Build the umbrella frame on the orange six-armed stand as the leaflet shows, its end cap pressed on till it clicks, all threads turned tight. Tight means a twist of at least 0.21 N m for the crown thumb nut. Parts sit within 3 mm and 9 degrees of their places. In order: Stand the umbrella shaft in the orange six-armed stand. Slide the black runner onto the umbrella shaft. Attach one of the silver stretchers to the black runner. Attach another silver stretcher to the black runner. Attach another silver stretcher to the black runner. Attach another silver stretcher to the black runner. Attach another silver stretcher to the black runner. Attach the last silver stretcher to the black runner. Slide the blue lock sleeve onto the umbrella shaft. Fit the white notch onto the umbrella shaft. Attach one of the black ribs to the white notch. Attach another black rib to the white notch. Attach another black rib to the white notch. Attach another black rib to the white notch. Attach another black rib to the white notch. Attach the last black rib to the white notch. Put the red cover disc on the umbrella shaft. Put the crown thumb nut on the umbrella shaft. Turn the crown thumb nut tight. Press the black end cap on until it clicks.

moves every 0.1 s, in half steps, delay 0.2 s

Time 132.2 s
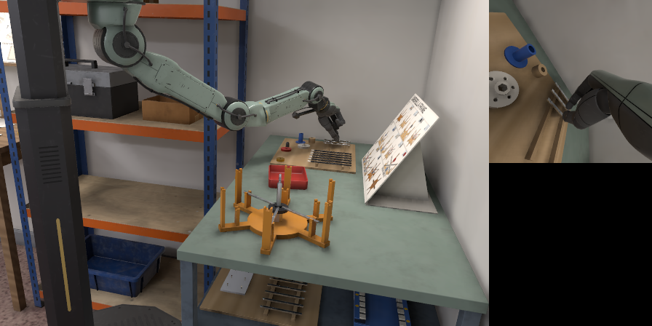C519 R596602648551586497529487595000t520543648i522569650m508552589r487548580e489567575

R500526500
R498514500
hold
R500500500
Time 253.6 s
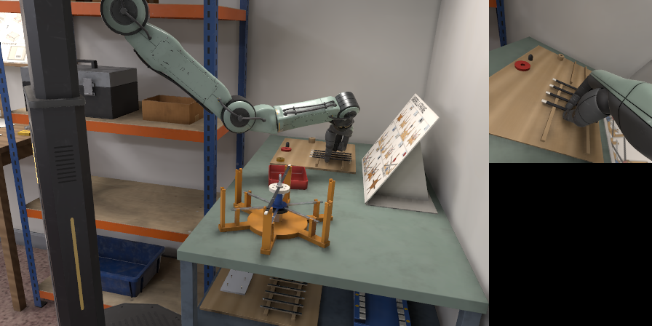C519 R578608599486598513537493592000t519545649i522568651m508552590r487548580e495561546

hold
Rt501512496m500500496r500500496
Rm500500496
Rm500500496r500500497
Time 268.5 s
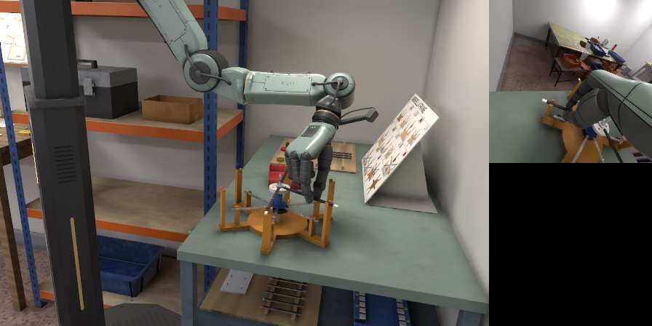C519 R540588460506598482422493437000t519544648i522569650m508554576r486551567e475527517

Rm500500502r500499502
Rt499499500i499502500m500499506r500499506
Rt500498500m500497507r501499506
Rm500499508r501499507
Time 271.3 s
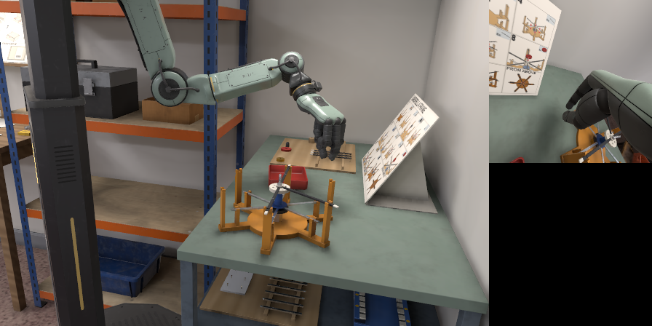C519 R560580517506599490568489427000t519543648i521570650m508552589r487549580e447541535

R520512571494450502500
R518514571496450502500
R518512571496450500500
R520512573494450500500
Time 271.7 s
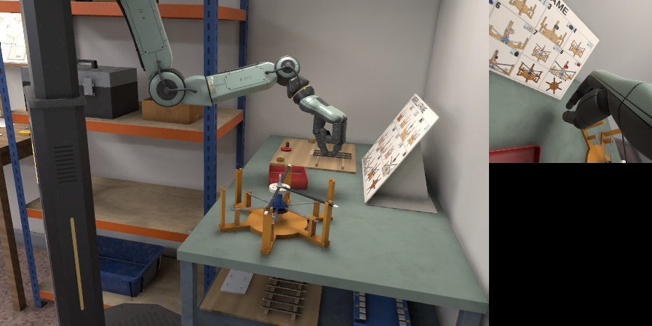C519 R564583533508599487590488459000t519543648i521570650m508552589r487549580e446541537

R518512573494450500500
R518510575494450500500
R520510575494450498500
R520508575494450498500
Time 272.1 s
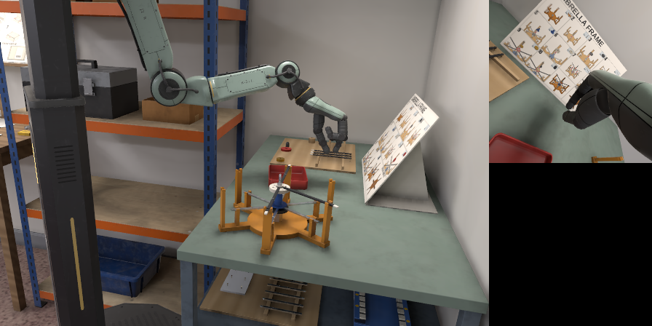C519 R568585547512598486599487492000t519543648i521570650m508552589r487549580e447541538

R516508577494450498500
R518506577496450496500
R518506577496450496500
R516506577494450496500
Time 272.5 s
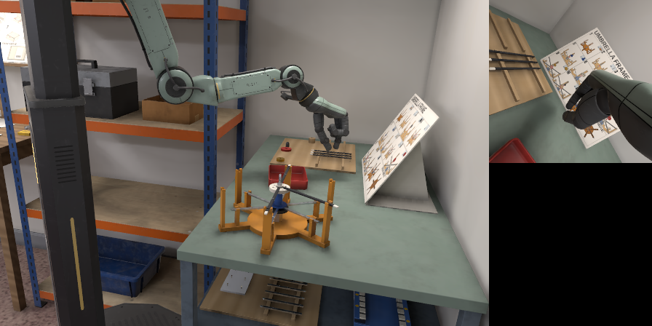C519 R573587564518597485594487531000t519543648i521570650m508552589r487549580e451540540

R516506577494450496500
R518506577496450496500
R516504577498452496500
R514504570498456496500
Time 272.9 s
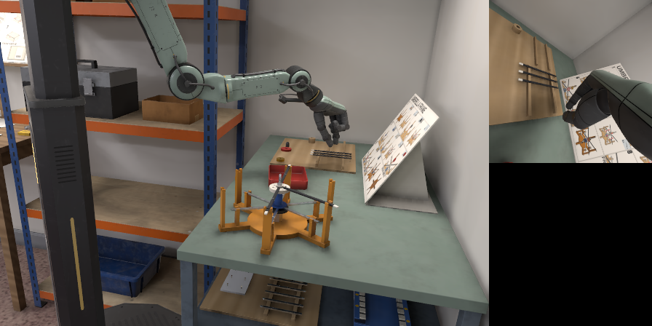C519 R577588581527596488575487565000t519543648i521570650m508552589r487549580e459537543

R512504562498458496500
R510504552498466496500
R509504542500472498500
R507504530500480498500
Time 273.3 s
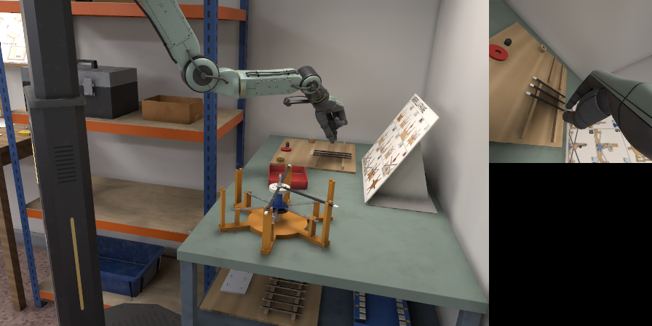C519 R580589597533594495547488587000t519543648i521570650m508552589r487549580e469532547

R505504518500488498500
R500504510500494500500
hold
R500500500
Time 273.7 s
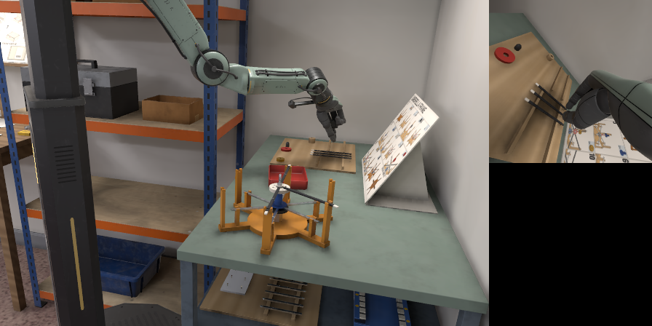C519 R582591605536593499533488594000t519543648i521570650m508552589r487549580e475528550

hold
R500502498
R500510498e500510498
R500526500e500526500
R500538500e500538500
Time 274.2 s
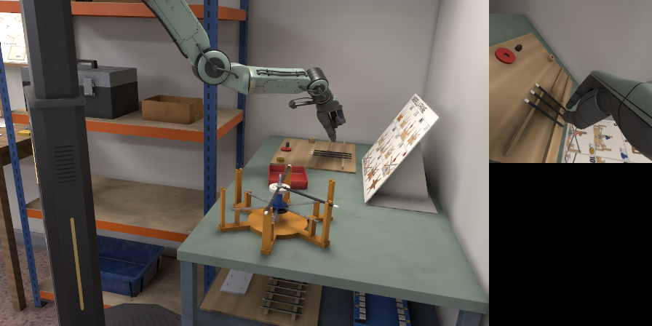C519 R582591605536593500532488594000t519543648i521570650m508552589r487549580e475527550

R500540500e500540500
R500534500e500536500
R500520500e500522500
hold
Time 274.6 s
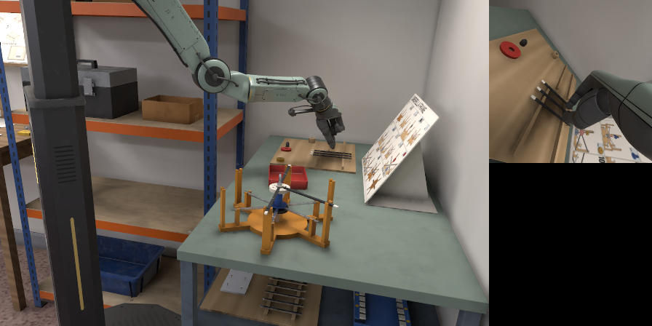C519 R582599605536593500532488594000t519543648i521570650m508552589r487549580e475536550

hold
hold
hold
hold
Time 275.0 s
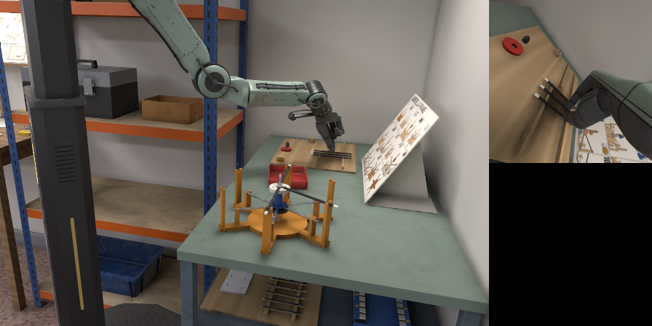C519 R582601605536593500532488594000t519543648i521570650m508552589r487549580e475537550

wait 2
R500516500502498500500
R502532500
R502536500500498500500
R500530500
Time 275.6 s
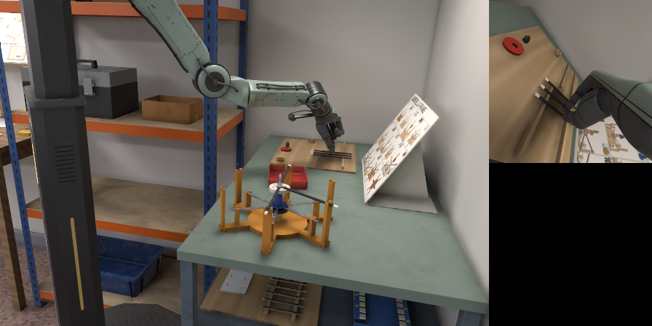C519 R582603605536593501531488594000t519543648i521570650m508552589r487549580e476536550

R500516500
R498504500
hold
hold
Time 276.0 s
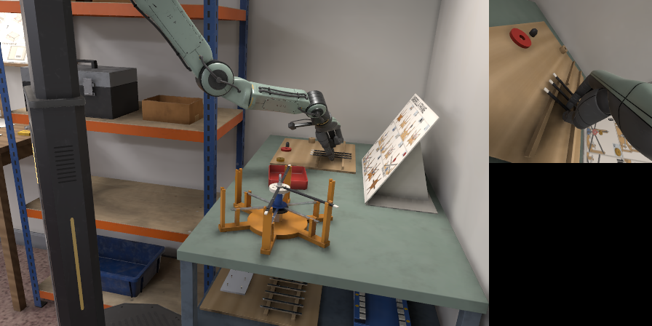C519 R583608605536593501530488595000t519543648i521570650m508552589r487549580e478535550

Rt500501500i500498500
Rt500504500i501495500
hold
Rt500502500i500497500
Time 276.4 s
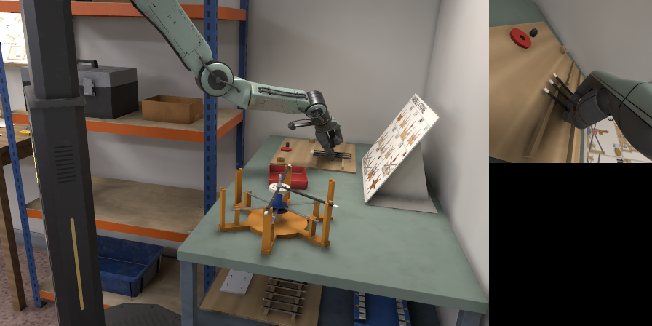C519 R582608605536593501530488594000t519544649i522568650m508552589r487549580e478536550

Rt501504498i501495498m500500499r500500499
Rt501509497i501490496m500500496r500500496
Rt501513496i502487495
Ri502489496m500500496r500500496
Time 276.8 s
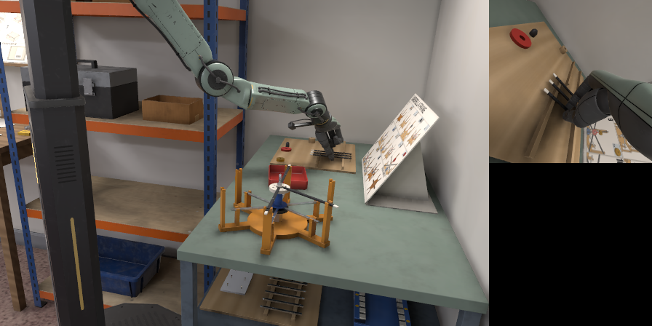C519 R582608605536593501530488594000t519545648i522566650m508552589r487549579e478536550

Ri502489496m500500496r500500497
Rt502512496m500500496r500500497
Ri502488496m500500496r500500497
R500494500m500500496r500501497
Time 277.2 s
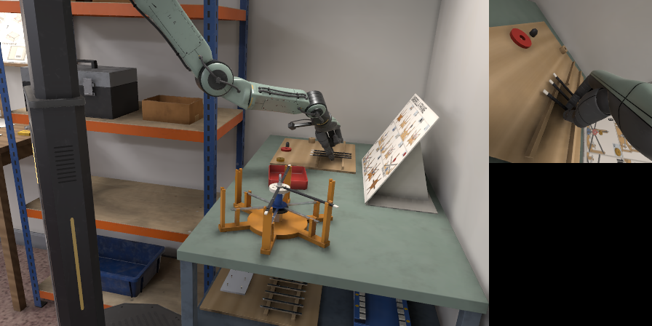C519 R582608605536593501530488594000t519546648i522566650m508553582r487549573e478536550

R500488500
R500480500m500500497r500501497
R500474500
R500472500m500501498r500501498
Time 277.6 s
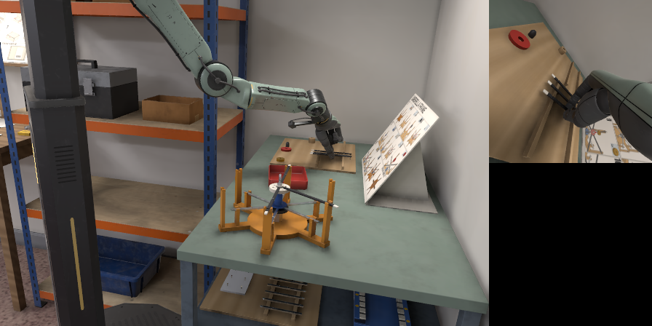C519 R582606605536593501530488594000t519546648i522566650m508553578r487550570e477536550

R500476500
R500482500m500501499r499501499
R500488500
R500494500
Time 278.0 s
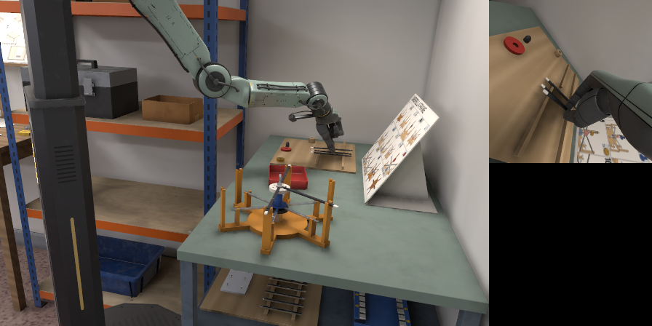C519 R583600605536593501530488594000t519546648i522566650m508554576r487551568e476537550

hold
hold
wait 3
R492488486500502500500
R483476465500504500500
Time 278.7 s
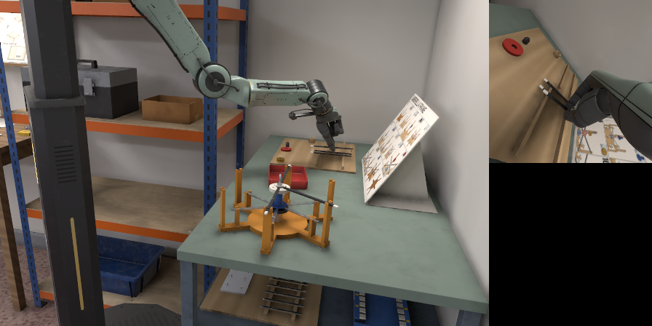C519 R583600605536593501530488594000t519546648i522566650m508554576r486551568e476537549

R470476439500506502500
R457478417502510502500
R443480406502512502500
R435482400500514502500t503511496
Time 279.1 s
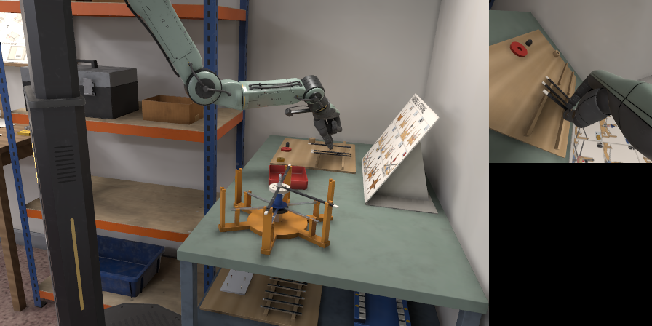C519 R577595595535594499534488593000t519546648i522566650m508554576r486551568e470541546

R429480402498516502500
R427476404498516502500
R427470406498516502500
R427464408498516502500
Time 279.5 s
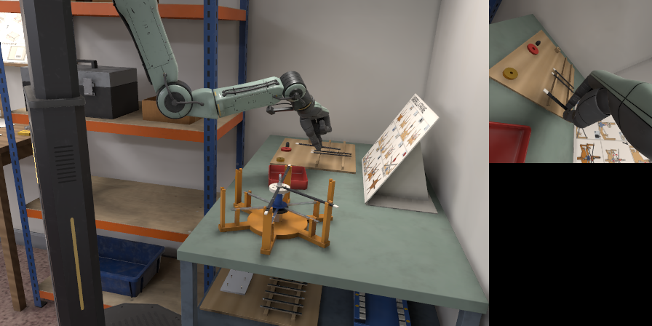C519 R562590574535594496544487589000t520546648i522566650m508554576r486551568e451550537

R429460408500514502500
R431456408500514502500
R433454408498514502500
R435452408498514504500
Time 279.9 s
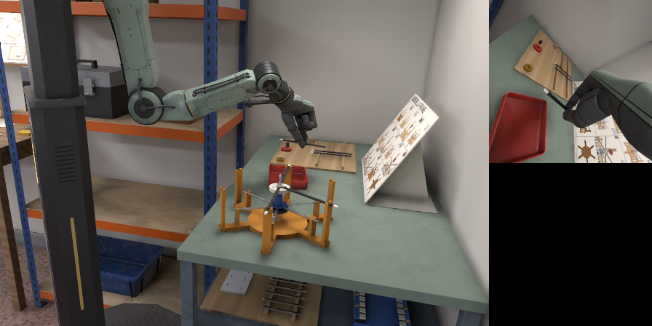C519 R546582553534594493554486583000t520546648i522566650m508554576r486551568e433554533

R437452406498514504500
R439454402498514502500
R441458400498514502500
R441462398498512502500
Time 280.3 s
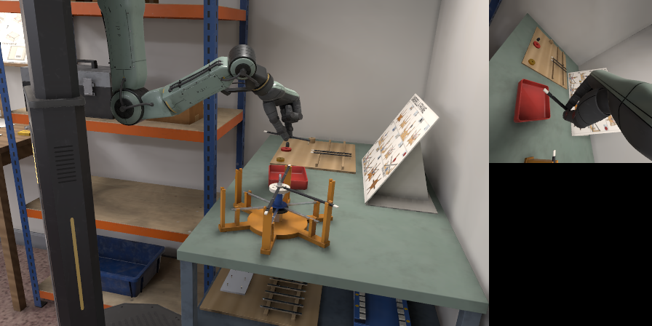C519 R529570530533594489563487576000t520546648i522566650m508554576r486551568e420554533

R445472400498512504500
R449484402498512504500
R455502409498510502500
R460520419500510502500
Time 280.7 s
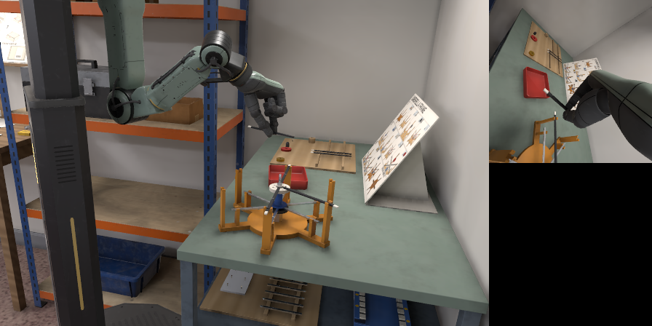C519 R516563508532594486570487570000t520546648i522566650m508554576r486551568e419554534

R470542435500508504500
R479558451498506502500
R487566470
R492564484498502502500
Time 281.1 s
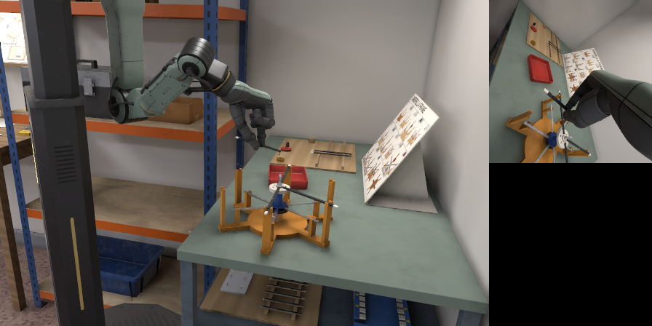C519 R509571494530594485574486566000t520546648i522566650m508554576r486551568e418554536

R496552492
R498538498
R500522500
hold
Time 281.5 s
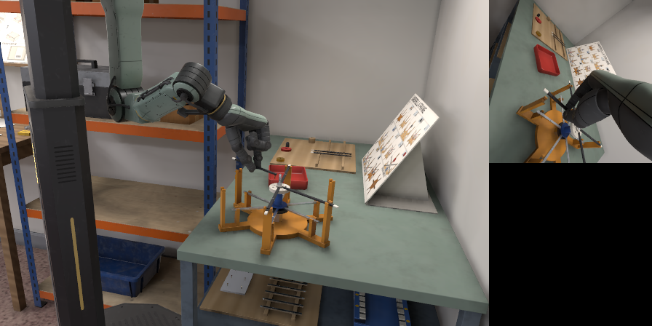C519 R508582491530594485574487566000t520546648i522566650m508554576r486551568e417554538

hold
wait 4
R500504498500502500500
R500506498
R500506498
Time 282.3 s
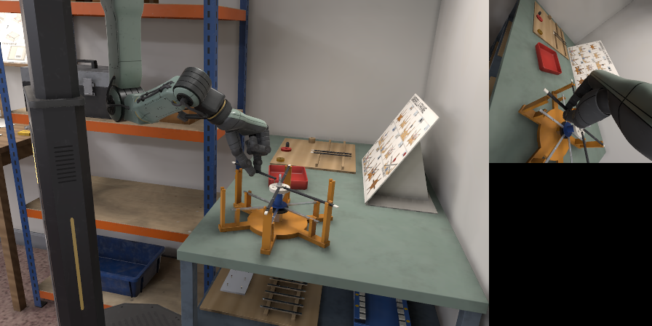C519 R508584491529594484574488566000t520546648i522566650m508554576r486551568e416554538

R500504498
R500504500
R500504500
R500504500
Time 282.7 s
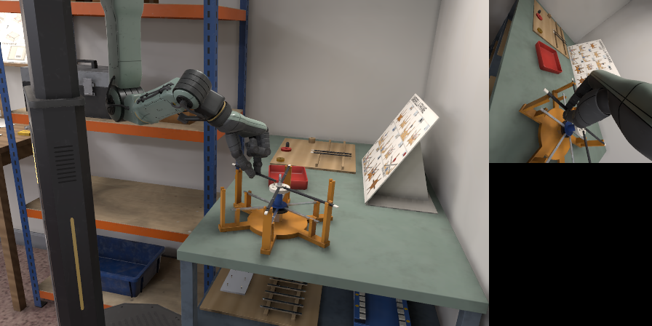C519 R508585491529594484575488565000t520546648i522566650m508554576r486551568e416554539

R500504500
hold
hold
hold
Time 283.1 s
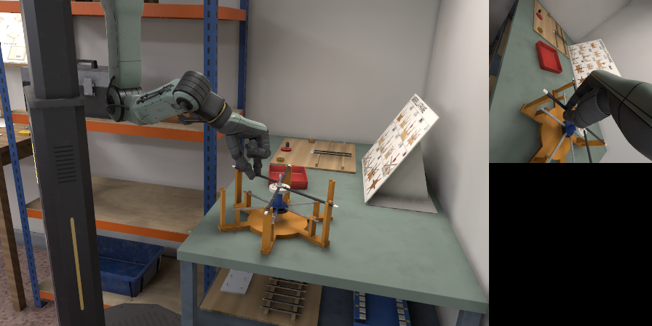C519 R508586491529594484575488565000t520546648i522566650m508554576r486551568e416554539

hold
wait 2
R500504500
R500508500
R500508500
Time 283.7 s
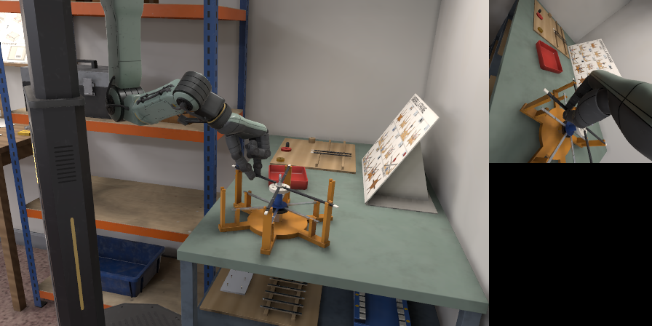C519 R508586491529594484575488565000t520546648i522566650m508554576r486551568e416554539

R500506500
hold
hold
hold
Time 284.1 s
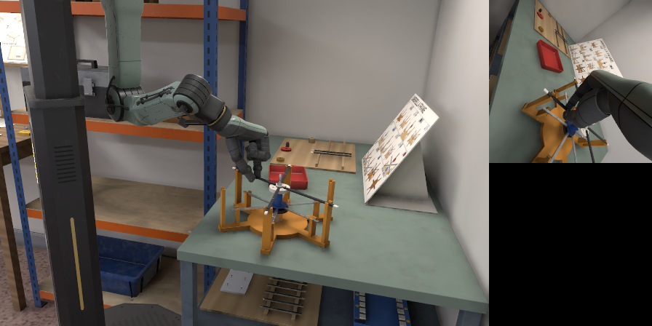C519 R508588491529594484575488565000t520546648i522566650m508554576r486551568e415554539

Rt502506498i501494498
Rt500499500i500499500
Ri500501500
hold
Rt500499500i500501500
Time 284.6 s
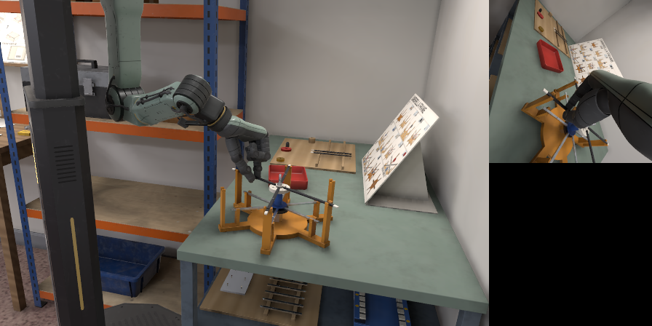C519 R508588491529594484575488565000t520544648i522567651m508554576r486551568e415554539

Ri500501500
Rt500497500i499503500
hold
Rt500499500i499503500m500499502r500499502
Rm500501505r500498506
Rm500500506r501499506
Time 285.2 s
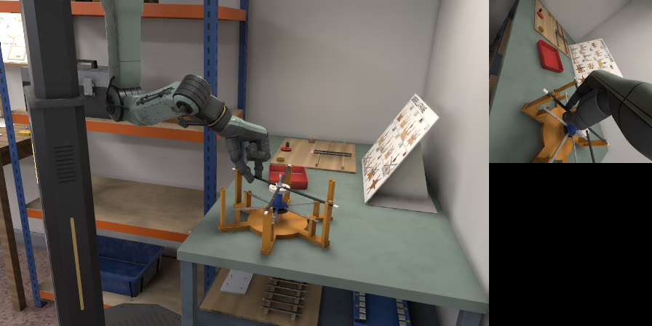C519 R508588491529594484575488565002t520541648i521570650m508554576r486551568e415554539

Rm500500504r501499507
Rt500499500m500497506r500499506
Rm500499506r500499505
Rm500500506
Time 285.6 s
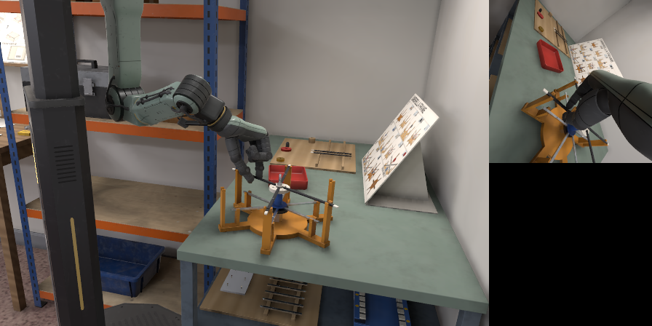C519 R508588491529594484575488565002t520541648i521571650m508554582r487550574e415554539

R500488500i500499499
R500466500t500505499i501493498m500500501
R504454506t500501500i500498500m500500501
R510456516t500501500
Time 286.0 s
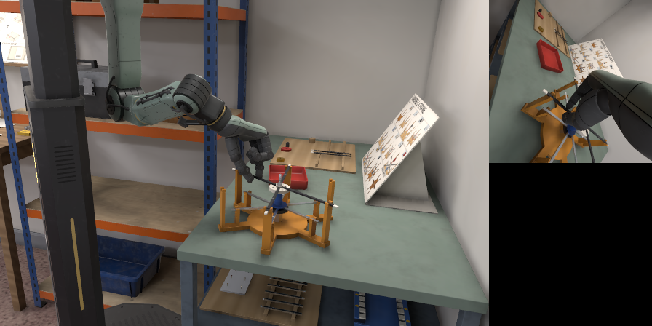C519 R508587491529594484575488565002t520540648i521571650m508553589r487549579e416554539

R523464537498496500500t501509498i501493498m500500498r500500498
R538476561498492498500t500499500i500501500m499500500r500500501
R550490580498490498500t500501500i500499500r500500501
R555502590498488498500t499496501i499505501
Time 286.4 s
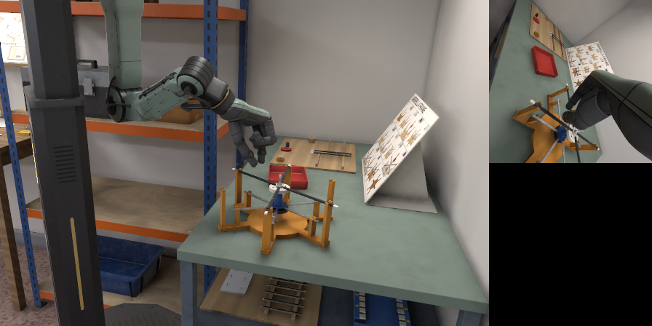C519 R512577497530594483574488567000t520546647i522564649m508553588r487549578e416554537

R559510596500488496500
R561518600500486496500t500499501
R561522600500486496500
R563524602500486494500
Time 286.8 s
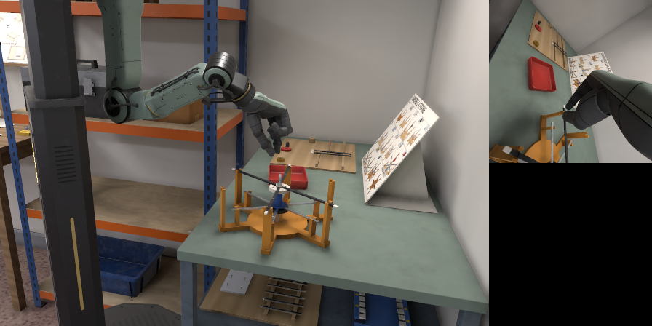C519 R525578517532593484568489573000t519543648i522569650m507553590r487549580e417554535

R565526604500486494500
R565528604500486496500
R565528604500486496500
R565526606498486494500
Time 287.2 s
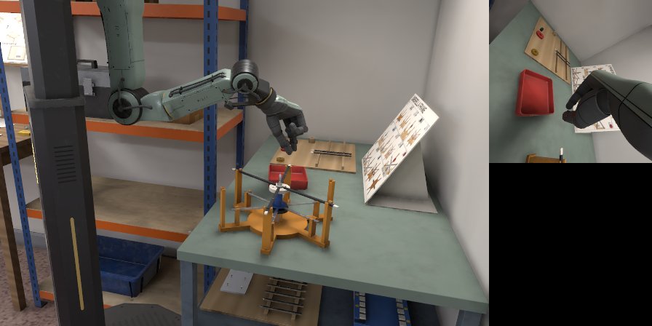C519 R538582537535593486561489579000t520543649i522569650m507553590r487549580e422554533

R565524606500484494500
R563522606500484494500
R563520606500486494500
R563518608500486494500
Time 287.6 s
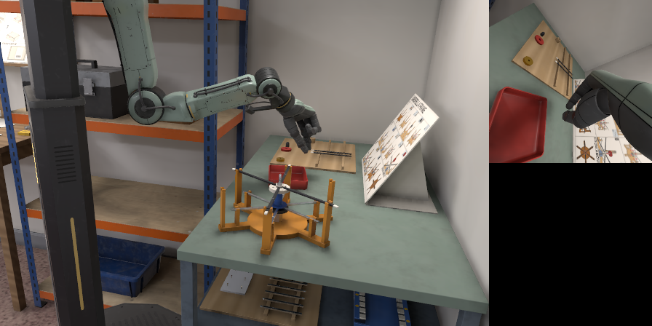C519 R554589563539591489550489586000t520543649i522569650m507553590r487549580e438553535

R563518608500484492500
R563518606500484492500
R559516602500486492500
R553516596500488492500
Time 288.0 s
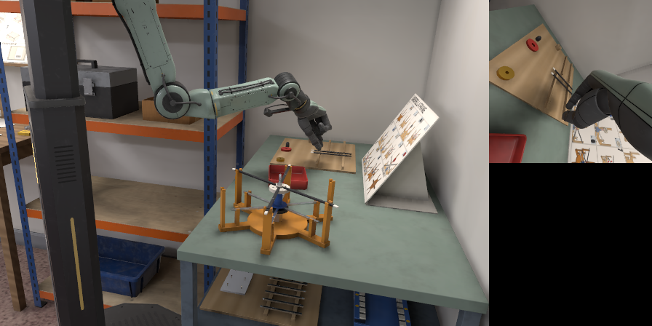C519 R567592584543590491542489590000t520543649i522569650m507553590r487549580e450550540

R545520583500488492500
R536522565502490492500
R527524545502494494500
R515526524
